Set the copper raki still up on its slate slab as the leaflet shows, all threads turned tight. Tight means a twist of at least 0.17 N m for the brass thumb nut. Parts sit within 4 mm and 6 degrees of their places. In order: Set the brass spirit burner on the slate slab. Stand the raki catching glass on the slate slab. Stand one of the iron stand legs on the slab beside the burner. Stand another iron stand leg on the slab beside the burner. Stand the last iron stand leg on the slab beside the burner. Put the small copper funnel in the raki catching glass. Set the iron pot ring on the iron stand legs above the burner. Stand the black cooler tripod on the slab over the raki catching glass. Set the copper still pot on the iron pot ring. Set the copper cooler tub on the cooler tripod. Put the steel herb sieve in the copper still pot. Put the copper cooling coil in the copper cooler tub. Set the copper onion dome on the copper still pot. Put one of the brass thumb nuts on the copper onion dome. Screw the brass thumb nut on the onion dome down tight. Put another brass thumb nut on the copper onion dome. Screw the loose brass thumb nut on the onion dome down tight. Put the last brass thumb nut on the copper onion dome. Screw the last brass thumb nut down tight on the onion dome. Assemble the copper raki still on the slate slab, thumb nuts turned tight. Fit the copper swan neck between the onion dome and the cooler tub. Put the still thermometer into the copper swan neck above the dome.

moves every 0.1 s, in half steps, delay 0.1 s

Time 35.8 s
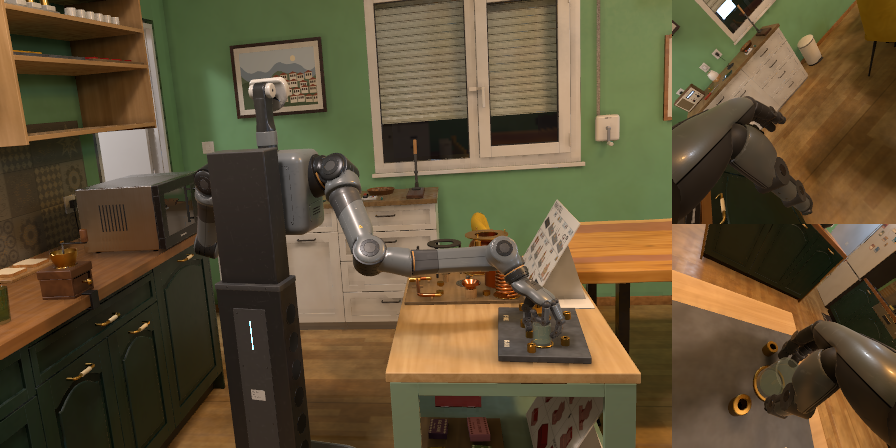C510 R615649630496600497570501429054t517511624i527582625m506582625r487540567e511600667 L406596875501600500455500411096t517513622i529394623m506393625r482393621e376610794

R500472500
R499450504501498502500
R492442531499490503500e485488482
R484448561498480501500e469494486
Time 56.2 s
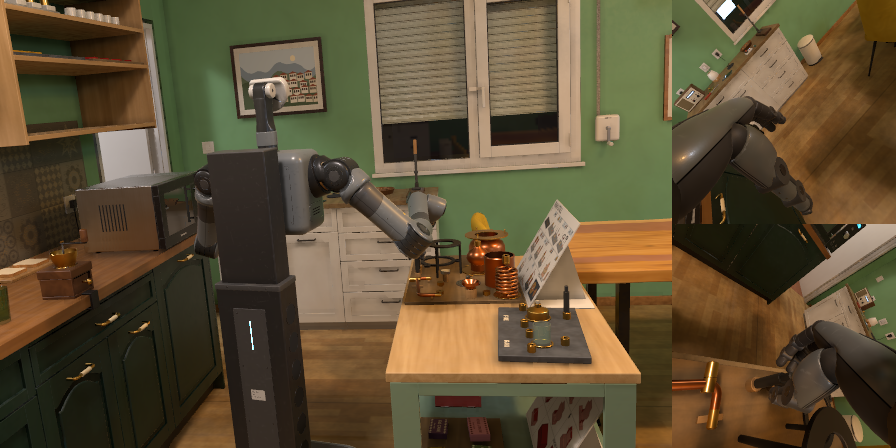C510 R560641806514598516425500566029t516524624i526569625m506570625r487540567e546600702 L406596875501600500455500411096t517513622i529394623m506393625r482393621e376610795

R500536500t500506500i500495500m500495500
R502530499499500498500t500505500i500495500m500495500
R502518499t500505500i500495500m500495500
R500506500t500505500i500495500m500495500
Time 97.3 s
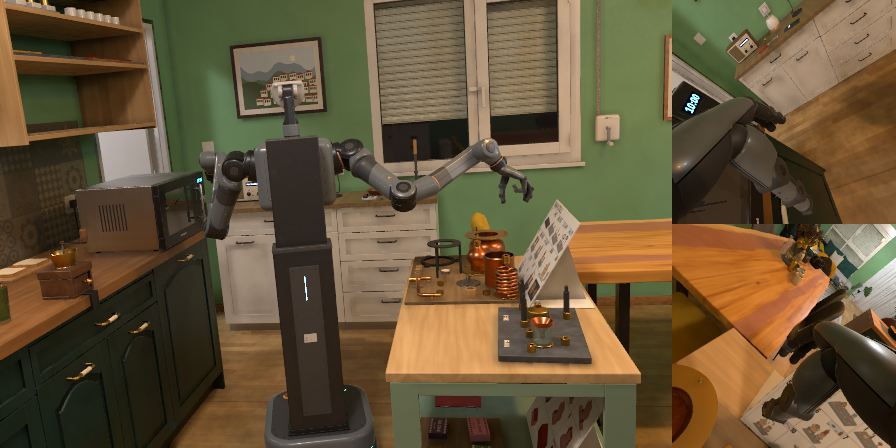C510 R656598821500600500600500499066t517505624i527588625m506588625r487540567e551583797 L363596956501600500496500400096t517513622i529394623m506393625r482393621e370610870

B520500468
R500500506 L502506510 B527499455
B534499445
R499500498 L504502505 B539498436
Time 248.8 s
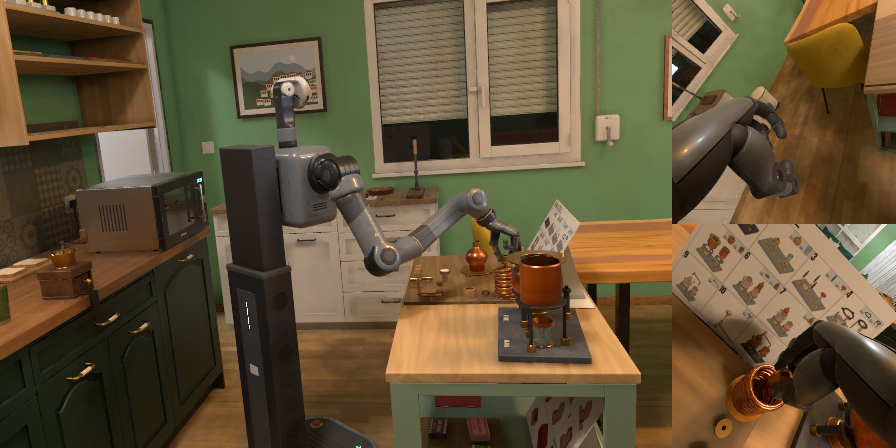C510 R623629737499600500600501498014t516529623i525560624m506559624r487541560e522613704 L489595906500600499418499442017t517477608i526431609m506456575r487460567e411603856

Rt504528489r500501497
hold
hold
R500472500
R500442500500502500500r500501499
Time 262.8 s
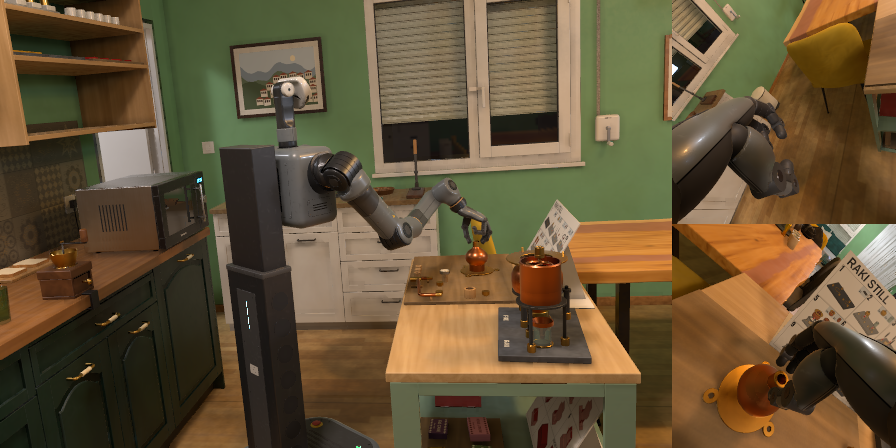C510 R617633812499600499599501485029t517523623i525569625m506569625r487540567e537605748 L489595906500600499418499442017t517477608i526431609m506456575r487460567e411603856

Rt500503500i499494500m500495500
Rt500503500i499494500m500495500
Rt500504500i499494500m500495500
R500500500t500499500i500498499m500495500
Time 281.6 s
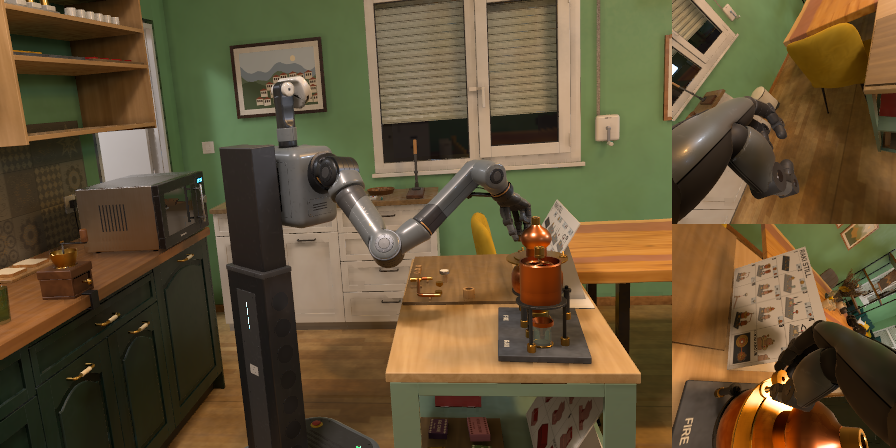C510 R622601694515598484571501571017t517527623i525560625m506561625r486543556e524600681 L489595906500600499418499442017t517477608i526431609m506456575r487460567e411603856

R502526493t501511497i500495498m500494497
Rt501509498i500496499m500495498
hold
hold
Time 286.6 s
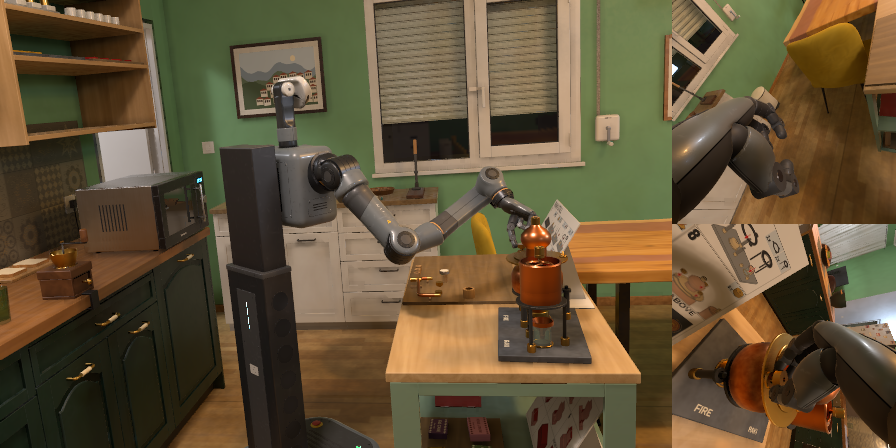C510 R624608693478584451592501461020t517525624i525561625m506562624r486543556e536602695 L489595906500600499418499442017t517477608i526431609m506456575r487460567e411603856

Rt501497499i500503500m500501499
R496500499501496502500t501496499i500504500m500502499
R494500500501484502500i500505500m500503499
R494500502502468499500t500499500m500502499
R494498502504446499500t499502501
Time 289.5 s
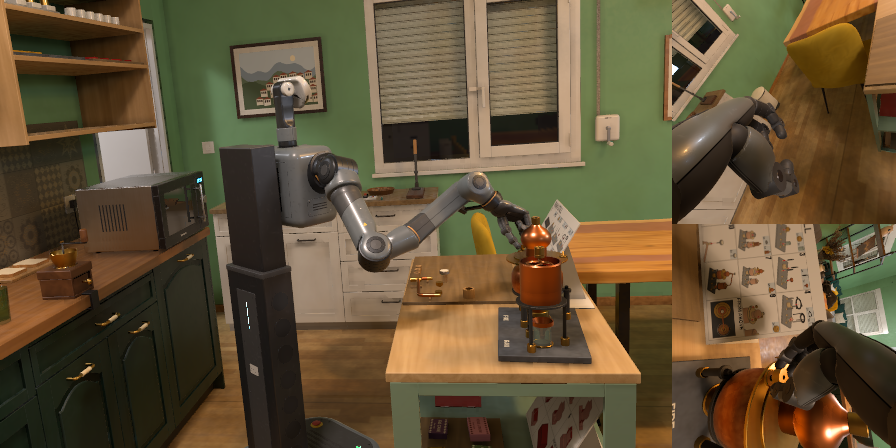C510 R623608693518587455592502540017t517529624i525564625m506563624r487540563e517601678 L489595906500600499418499442017t517477608i526431609m506456575r487460567e411603856

R511498502494598500500t501507498i500497499m500499500r500500497
R513502500494590500500t501505499i500498500m500500499
R508502499496558499500t501504499m500501500r500501499
Rt501504499i500499500r500501501
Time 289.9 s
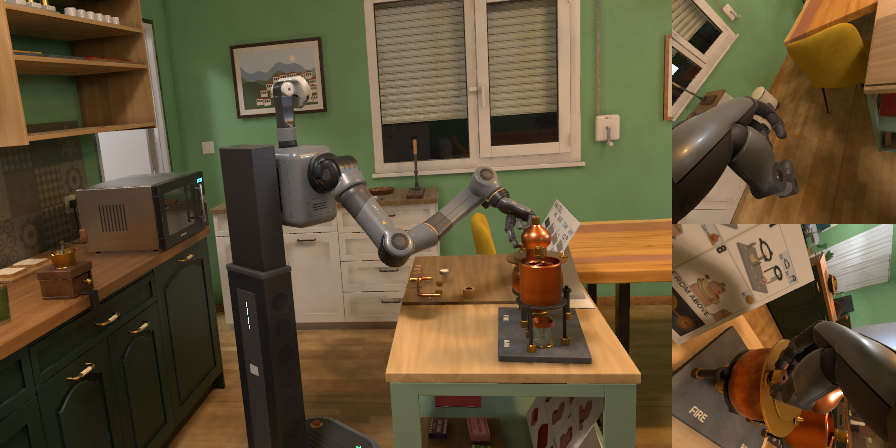C510 R624608693484585450596502472019t516528624i525564625m506563624r487540559e533602692 L489595906500600499418499442017t517477608i526431609m506456575r487460567e411603856

Rt502503499r500501502
Ri500500499r500500503
hold
Rt501507498i500498499m500498499
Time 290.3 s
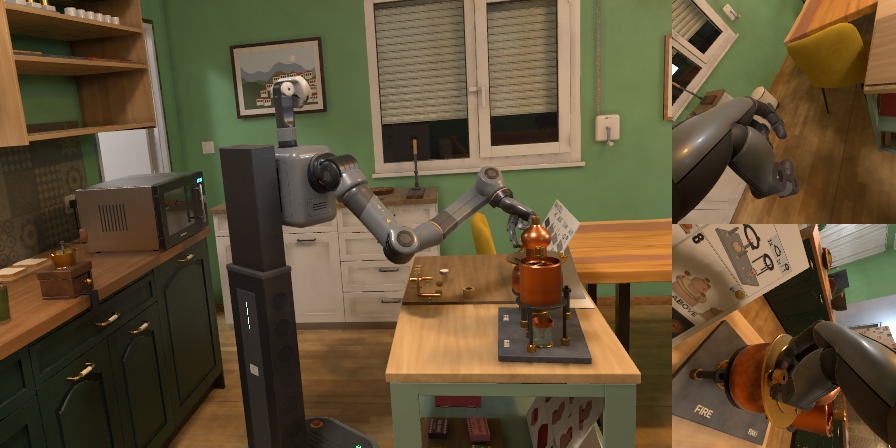C510 R624608693480585451593501463020t517528624i525564625m506564624r487541560e536601694 L489595906500600499418499442017t517477608i526431609m506456575r487460566e411603856

R499500498t500504500i500499500m500499500
R497500497500498500500t500499500i500500501m500501500r500500499
R495500498500486500500i500501500
R495500498500470500500t500498500i500501500m500502500
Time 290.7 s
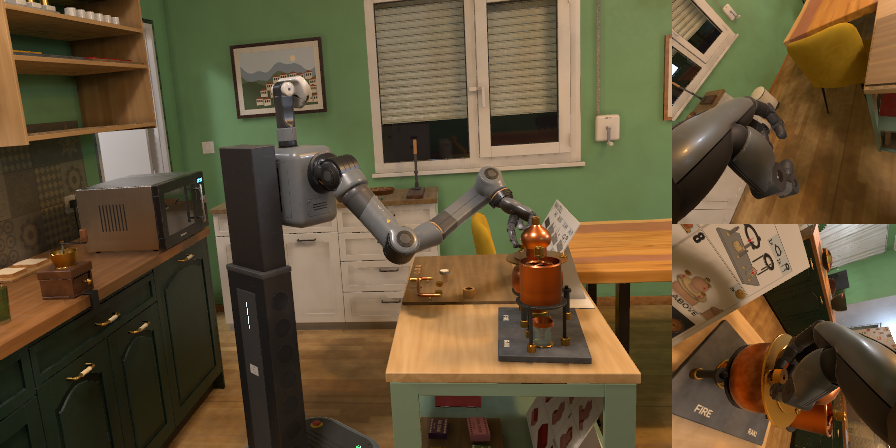C510 R624608693480585451593501464020t517528624i525565625m506564624r487541562e535602694 L489596906500600499418499442017t517477608i526431609m506456575r487460567e411603856

R491500499503448501500t500497500i500502500m500503500
R489496500504424501500t500497500i500502500
R489496498504408501500t500498500i500502500
R490498495504404501500
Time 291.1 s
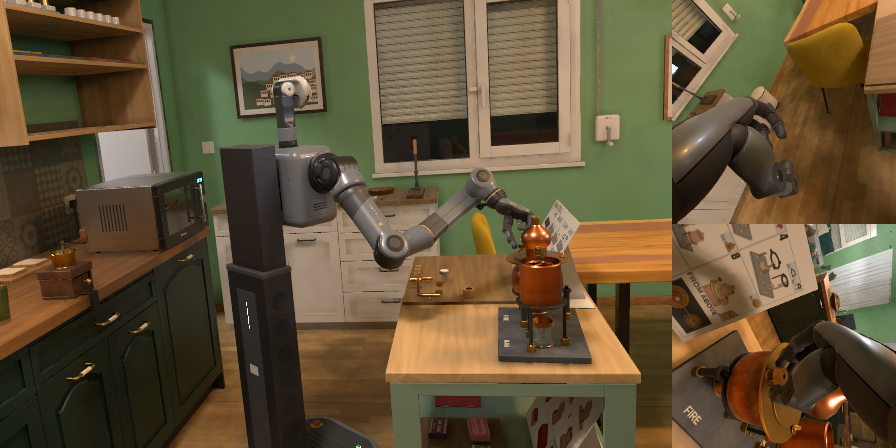C510 R623608693498586448600502500026t517525624i525568625m506567624r487541561e526603686 L489596906500600499418499442017t517477608i526431609m506456575r487460567e411603856

R490498495504404501500
R492496496505404502500
R494496496505402502500
R495504491506402504500
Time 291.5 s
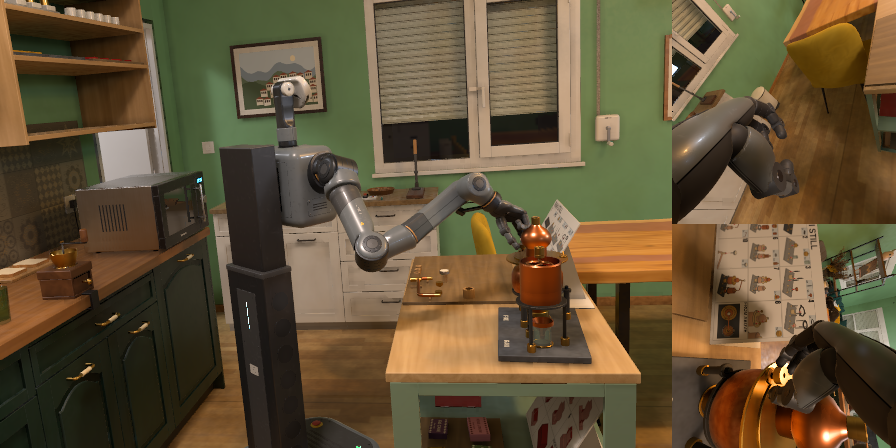C510 R622608693530587462576502565028t517524624i526569625m506568624r487541561e512599673 L489595906500600499418499442017t517477608i526431609m506456575r487460567e411603856

R496506489505424502500
R500502494504464501500i500501500r500500501
hold
R498498501500500500500
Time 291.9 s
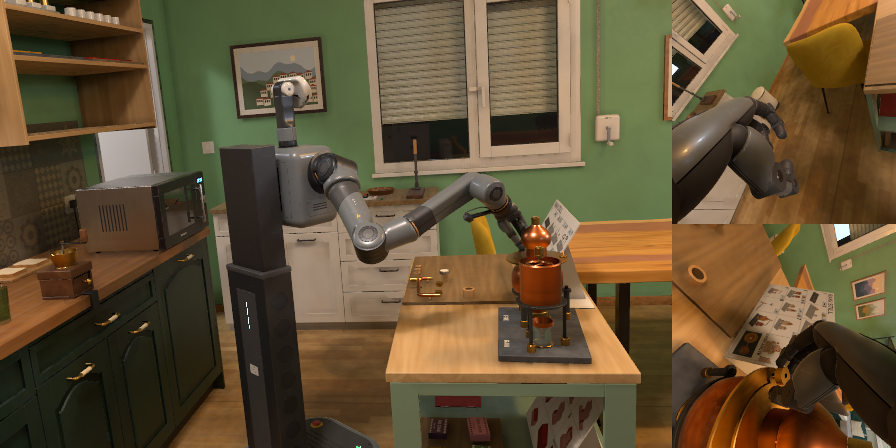C510 R622608692544589484534500594028t517524624i525569625m506569625r487541561e512592667 L489595906500600499418499442017t517477608i526431609m506456575r487460567e411603856

R498498501
hold
Rt500505500i499494500r500499505
R501500502500504500500t501511498i500494499m500495499r500499504
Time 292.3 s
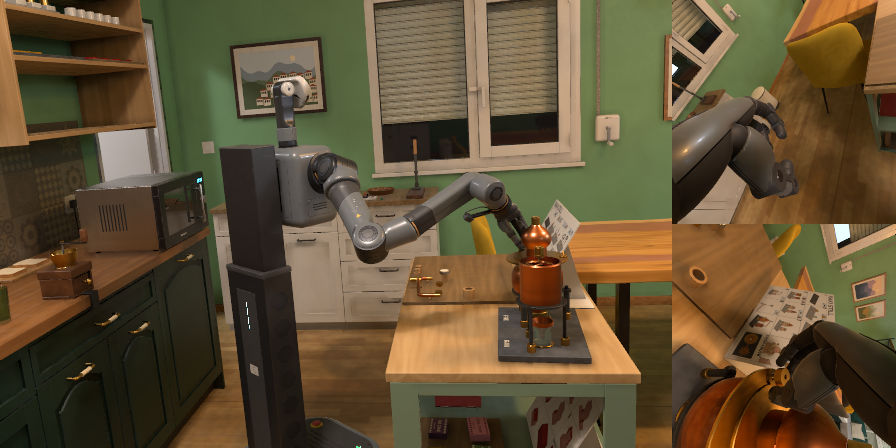C510 R622608692544589485533500594028t517524624i526570625m506568625r487541562e512592667 L489596906500600499418499442017t517477608i526431609m506456575r487460567e411603856

R502498506500514500500t502524492i499488496m500489496r500500501
R502498506500528500500t504535484i499483493m500482492r500500497
R503496508497550499500t503527488i499487495m500487494e492520514
R504492511497576497500t504527489i499487496r500500497e499532526
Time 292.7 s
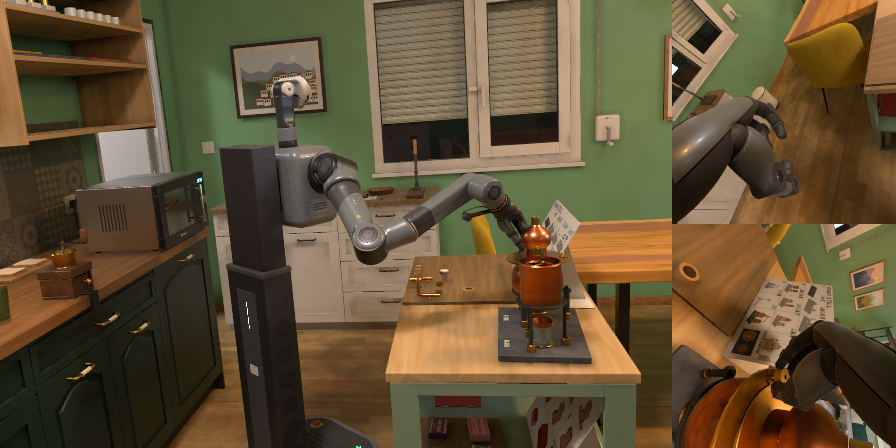C510 R622609692541589480543500590016t517532622i525564624m506565624r487540564e512593668 L489595906500600499418499442017t517477608i526431609m506456575r487460567e411603856

R508492510497592497500m500486495r500500497e516536539
R511494507496598495500t503524490i499487496m500487495
R510494505494600496500t502521491i499489496m500489495r500500497
R510492503495600498500t501517494i499490497m500491496
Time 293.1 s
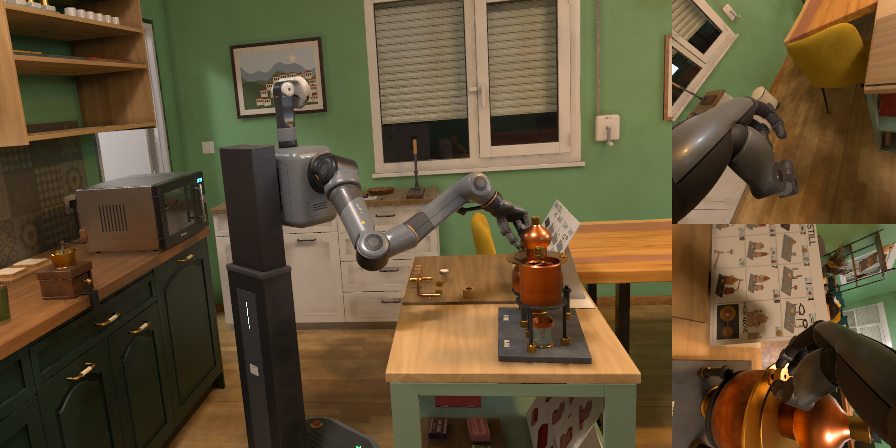C510 R623609693525588460583502556016t518533622i525565624m506565624r487540561e515600675 L489595906500600499418499442017t517477608i526431609m506456575r487460567e411603856

R509494501495600498500t501515495i499492498m500492497r500501497
R509500497493598498500t501514495i499493498m500493497
R507502495494576500500t501513496
R503500497496538501500r500501499
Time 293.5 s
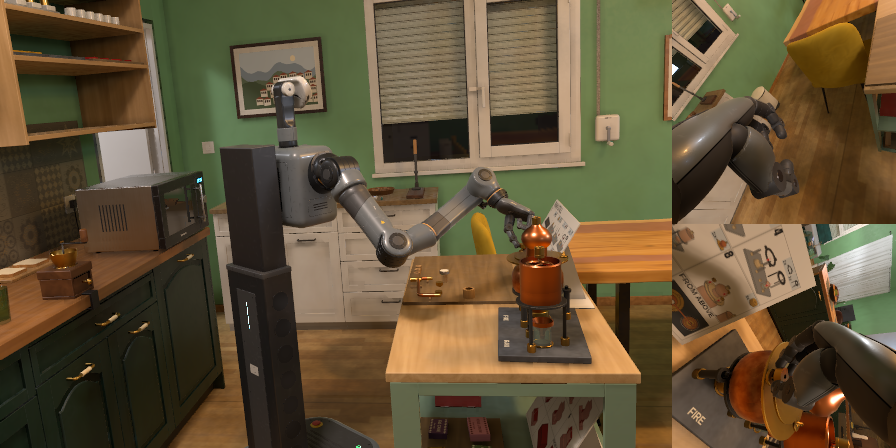C510 R624608694487585450597502477017t517532622i525565624m506565624r487541557e532601689 L489595906500600499418499442017t517477608i526431609m506456575r487460567e411603856

R500500494t501517495i499492498m500492497r500502499
R497500492500500500500t502519493m500491496
R498500494t502522492i499489497m500489496 L499498498
R500500500t502521493
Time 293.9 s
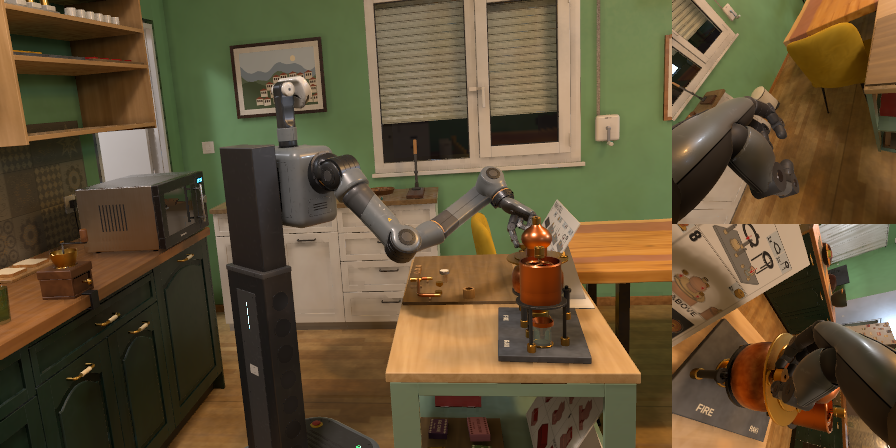C510 R624608693478585451592501460017t517531623i525564624m506565624r486543556e537600693 L489596906500600499418499442017t517477608i526431609m506456575r487460567e411603856

R500500500500498500500t501510497i500495498m500495498 L500500500
R497500497500496500500t500499500i500501500m500501500
R495500498500484500500t500499500
R493500498500466500500t500498500i500502500m500502500
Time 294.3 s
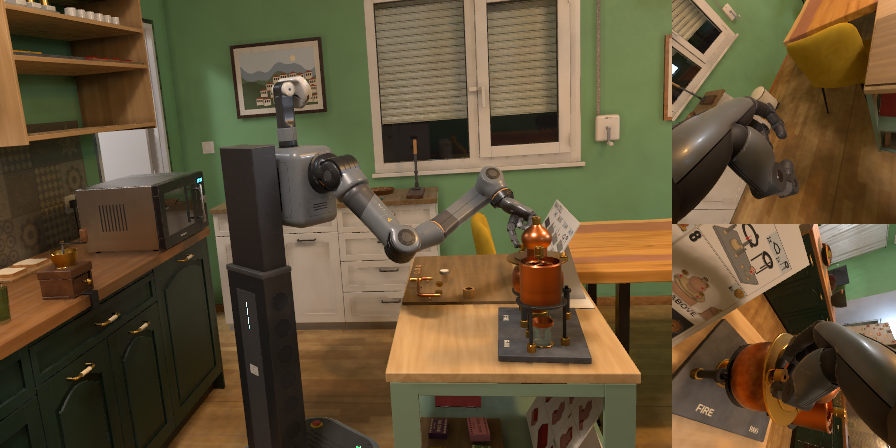C510 R624608693478585451592501461018t518531623i525565624m506565624r486543556e536601693 L490596907500600499418499442017t517477608i526431609m506456575r487460566e411603856

R491498499502442499500
R489496500504420501500
R489496498506406500500e418494432
R490500495506402500500
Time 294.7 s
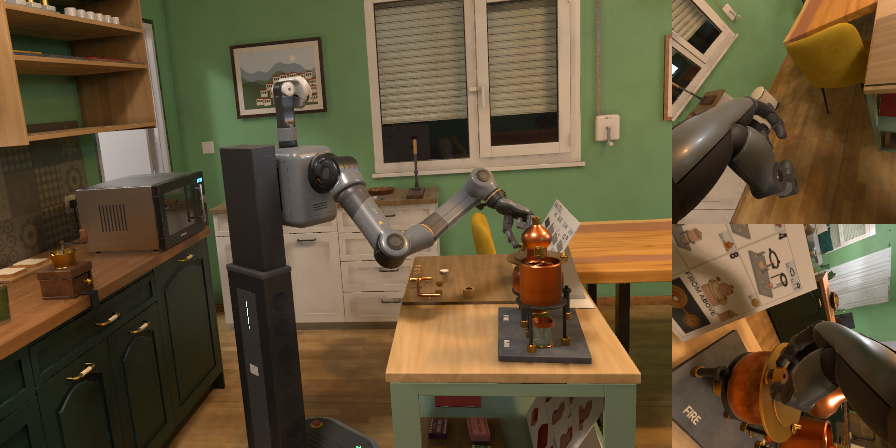C510 R623608693494585448600501491022t518529623i525568624m506567624r486543556e526602684 L490596906500600499418499442017t517477608i526431609m506456575r487460567e411603856

R490498497504402501500
R491494499505402502500
R492496496505402502500
R494504489503402503500i500499500m500499499e495460463
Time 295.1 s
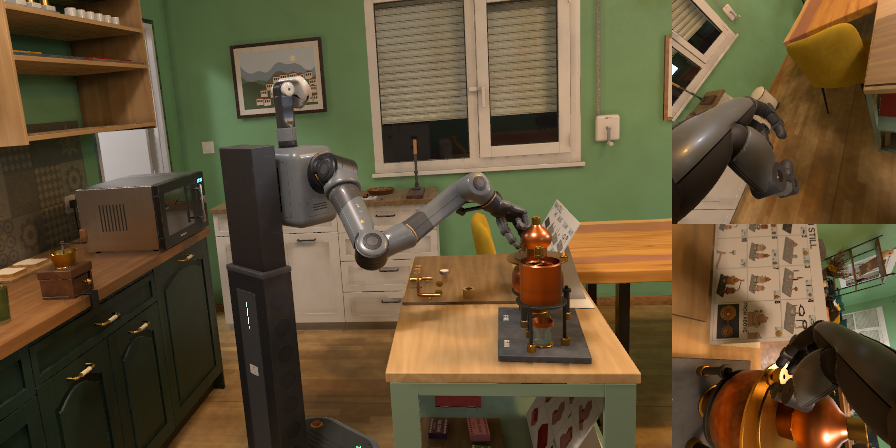C510 R622608693530588462576502565022t518529623i525567624m506568624r486543556e512597671 L489595906500600499418499442017t517477608i526431609m506456575r487460567e411603856

R497506491504428501500t499498501i500500501m500500499r500498504
R499502496504466501500m500499500
Rm500500501r500499504
R499498503500498500500t500499500
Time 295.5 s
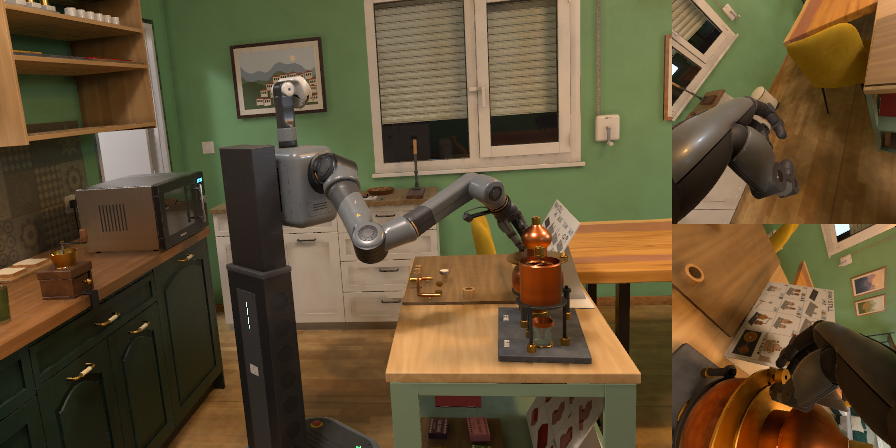C510 R622609692543589484535500594024t517527623i525567625m506568624r487541559e512591667 L489595906500600499418499442017t517477608i526431609m506456575r487460567e411603856

Rr500500501
Rt500501500i500499500m500499500r500499504
R502500499500502500500t500501500r500499506
R504500499500506500500t501511497i500494498m500495498r500499504
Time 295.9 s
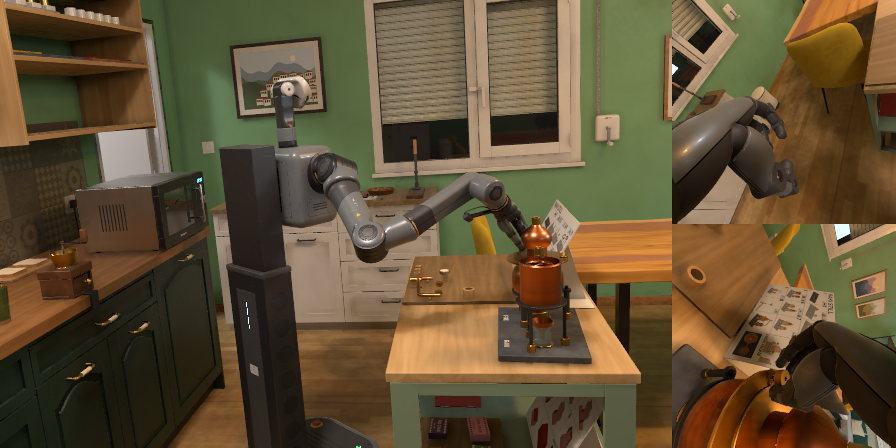C510 R622608692543589484535500594024t517527623i525567625m506568625r487541562e512591667 L489595906500600499418499442017t517477608i526431609m506456575r487460567e411603856

R503498501500516500500t502524492i499488496m500488495r500500499
R501496504499528498500t504534486i499482494m500483493
R501496508499552498500t504531487i499484495r500500497
R502492510497578497500r500500497
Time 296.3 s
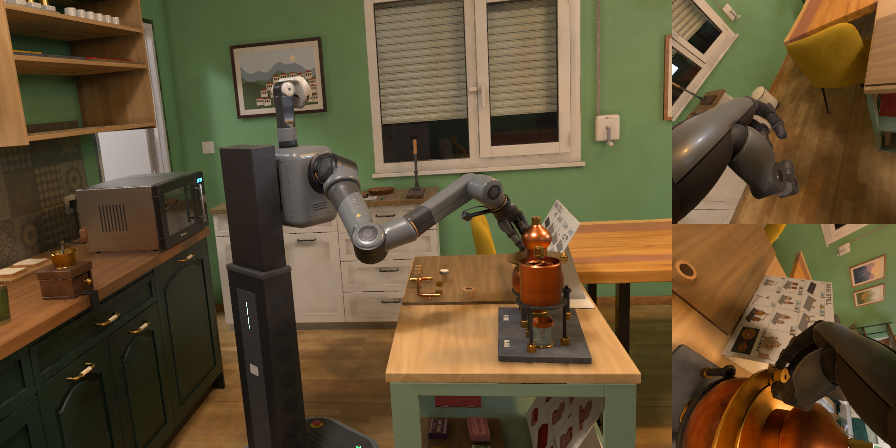C510 R622609692542589480542500591017t517531622i525564624m506565624r487540564e511592667 L489595906500600499418499442017t517477608i526431609m506456575r487460567e411603856

R506492511497594497500t504528488i499485495m500486494e520534537
R507496508496598495500t503523491i499488496m500488495r500500497e542534551
R508494505494598496500t502518494i499491498m500491497r500500497
R508492504493598498500t502513496i499493498m500493498
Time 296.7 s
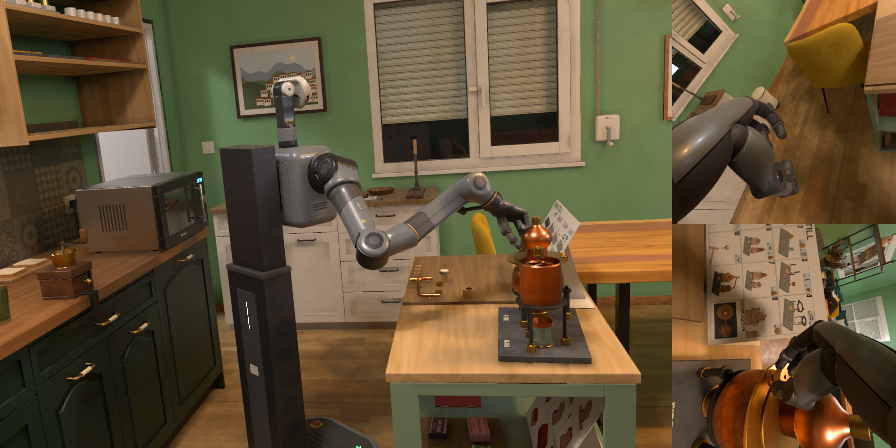C510 R623609693520588456589502545016t517532623i525564624m506565624r487540561e515598674 L489595906500600499418499442017t517477608i526431609m506456575r487460567e411603856

R509496501494600500500t501510497i500494498m500495498r500501498
R509502497494600500500t500506498i500495499m500496498
R507502495496574499500t500505498i500497499m500497498r500501499
R501500497t500506498i500496499r500501499
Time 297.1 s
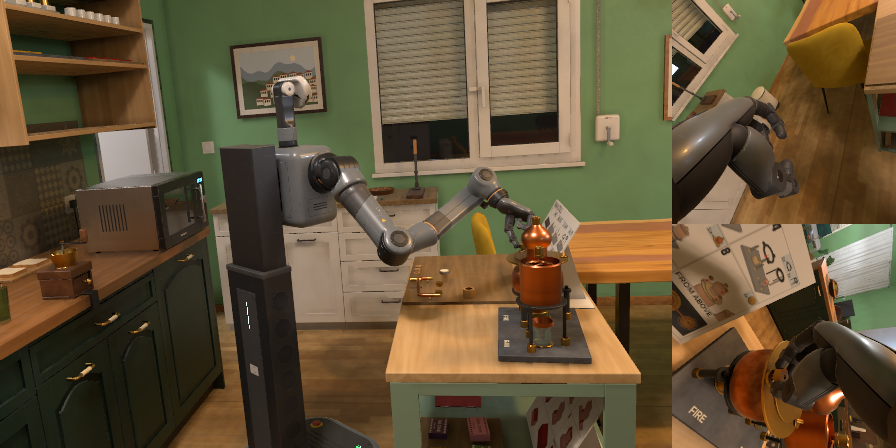C510 R624608694489585449598502482017t517531623i525564624m506565625r487541558e533600688 L489595906500600499418499442017t517477608i526431609m506456575r487460567e411603856

R497500497498506501500t501512497i500494499m500494498r500501499
Rt502518495i499492498m500491497
R499500498500500500500t502522493i499489497m500489496
R499500498t502520493m500491496
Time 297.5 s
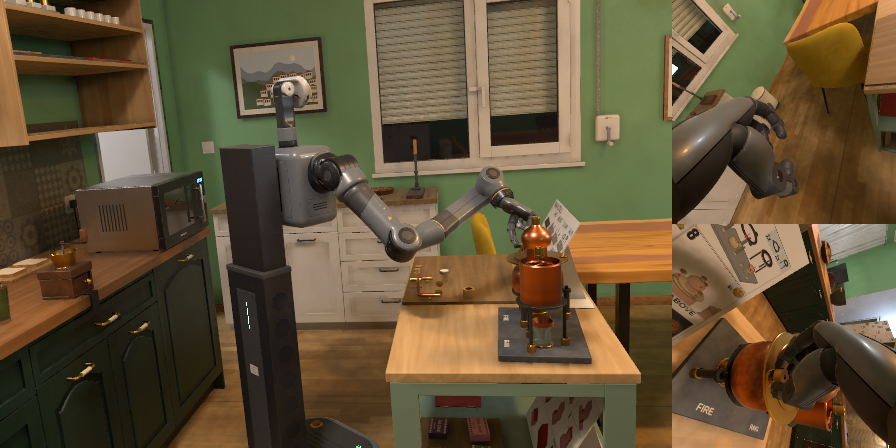C510 R624608693477584451591501459017t517531623i525564625m506565624r486542557e537599692 L489596906500600499418499442017t517477608i526431609m506456575r487460567e411603856

R499500498500498500500t501509497i500495498m500496498
R501500496500496500500t500499500i500501500m500501500
R499500496500484500500t500499500
R497500497502466499500t500499500i500502500m500502500
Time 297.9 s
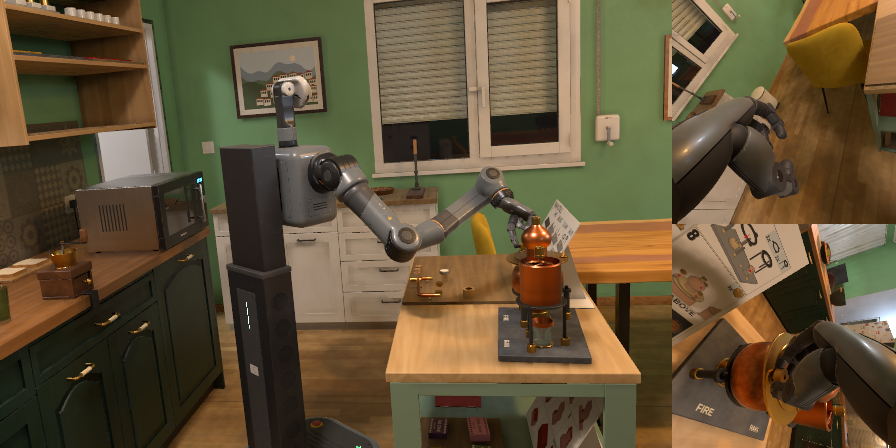C510 R624608693478584451592501460018t517530623i525564624m506565624r486542557e537599691 L489596907500600499418499442017t517477608i526431609m506456575r487460567e411603856

R493500498504442501500t500499500i500503500m500503500
R491498499504420501500m500502500e427500435
R490496497504406501500
R490498495504400501500t499500499
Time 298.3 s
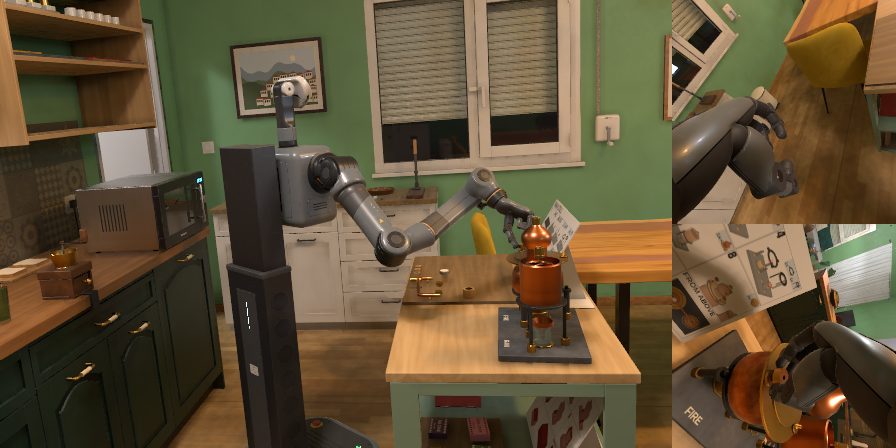C510 R624608693497586448600502497024t518528623i525567624m506568624r486542557e526600683 L489596907500600499418499442017t517477608i526431609m506456575r487460567e411603856

R490498495504400501500t499500500
R493494498504402501500r500500501
R494496496505402502500
R494504489505402502500t500499500r500499503e491458463
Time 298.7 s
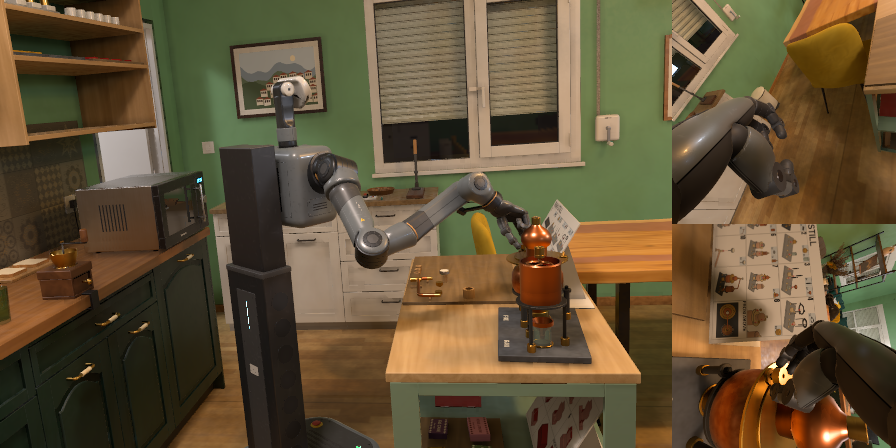C510 R623608692529588462577502564024t517528623i525568624m506568624r486542557e512595670 L489595906500600499418499442017t517477608i526431609m506456575r487460567e411603856

R495504491504426501500r500499503
R499500498504464499500t500498500r500499505
Rr500499504
R499498503r500499504
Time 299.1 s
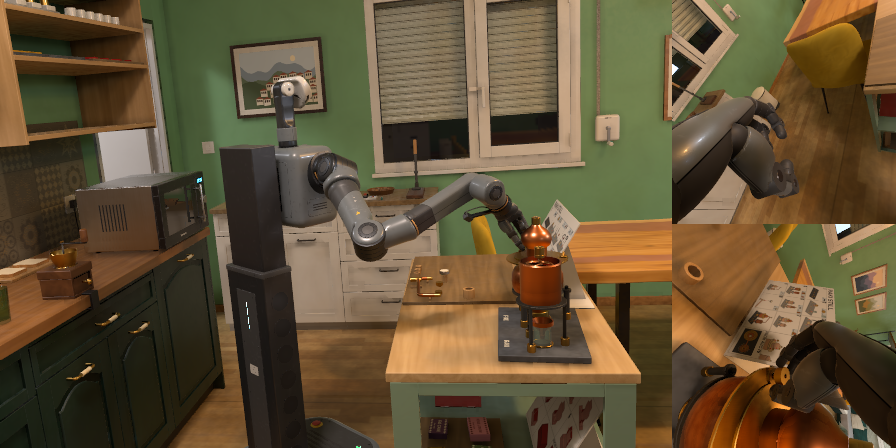C510 R622609692543589483536500593025t517527623i525568624m506568624r487541560e512589665 L489595906500600499418499442017t517477608i526431609m506456575r487460566e411603856

Rr500499503
Rr500500503
Rt500502500i500497500m500498500r500500503
R500500500500504500500t500504500i500496500m500496500r500500502
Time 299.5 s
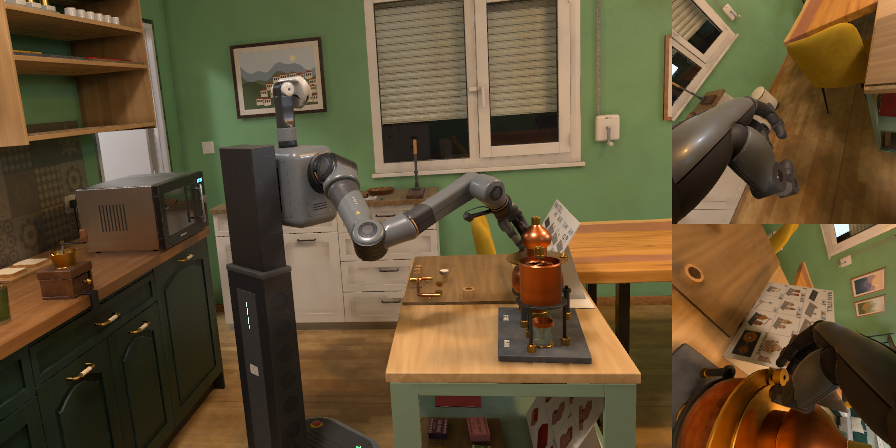C510 R622608692543589483536500593026t517526623i525568624m506568624r487540565e512589665 L489596906500600499418499442017t517477608i526431609m506456575r487460567e411603856

R499500503500510500500t500500501i500501500m500501500
R499498504500522500500t501511498i500496499m500496499r500500499
R501498504499538498500t502523492i499489497m500490496r500500497
R503496508497564499500t504534485i499482494m500483493
